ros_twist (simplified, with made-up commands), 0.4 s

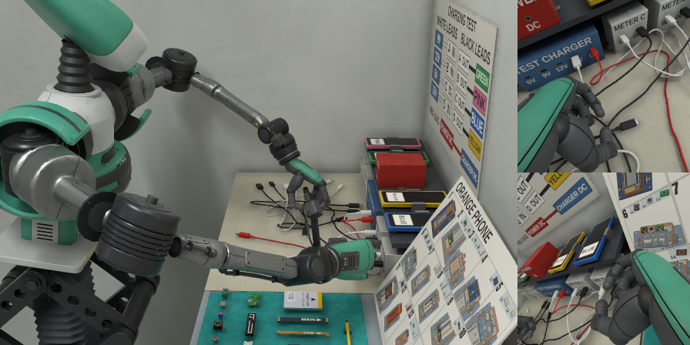R 588 -30 115, -4 96 -29, 100 3 -3, 6, tips 17 31 106, 18 62 108, 6 43 74, -10 40 66, -21 39 60. L 499 258 41, -10 -36 -93, -100 3 9, 7, tips 18 -31 106, 18 -62 108, 6 -43 74, -10 -41 66, -21 -39 60. Base. Camera 504 -1185 714, -8 93 -36, 100 8 -2

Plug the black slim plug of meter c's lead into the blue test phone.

right_twist: {linear: {x: 0.000, y: 0.000, z: 0.000}, angular: {x: 0.00, y: 0.00, z: 0.00}}
right_gripper: {position: 0.007}
right_thumb: {thumb_x: 0.000, thumb_y: 0.000, thumb_z: 0.000}
right_index: {index_x: 0.000, index_y: 0.000, index_z: 0.000}
right_middle: {middle_x: 0.000, middle_y: 0.000, middle_z: 0.000}
right_ring: {ring_x: 0.000, ring_y: 0.000, ring_z: 0.000}
right_little: {little_x: 0.000, little_y: 0.000, little_z: 0.000}
left_twist: {linear: {x: -0.002, y: -0.052, z: -0.051}, angular: {x: -0.01, y: -0.01, z: -0.06}}
left_gripper: {position: 0.008}
left_thumb: {thumb_x: 0.000, thumb_y: 0.002, thumb_z: 0.000}
left_index: {index_x: 0.000, index_y: 0.000, index_z: 0.000}
left_middle: {middle_x: 0.000, middle_y: 0.000, middle_z: 0.000}
left_ring: {ring_x: 0.000, ring_y: 0.000, ring_z: 0.000}
left_little: {little_x: 0.000, little_y: 0.000, little_z: 0.000}
cmd_vel: {linear: {x: 0.000, y: 0.000}, angular: {z: 0.000}}
